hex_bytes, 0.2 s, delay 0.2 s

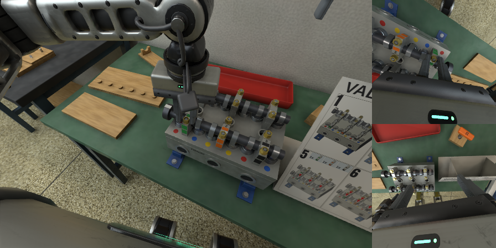R 279 107 296, 0 100 0, 97 0 -25, 110. L 0 290 236, 0 100 0, -98 0 20, 20. Base. Head 14 53. Camera 465, 0 80 60, 100 0 0

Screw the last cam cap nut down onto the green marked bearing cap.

800800800800800800000800800800803801531D28800800800800800
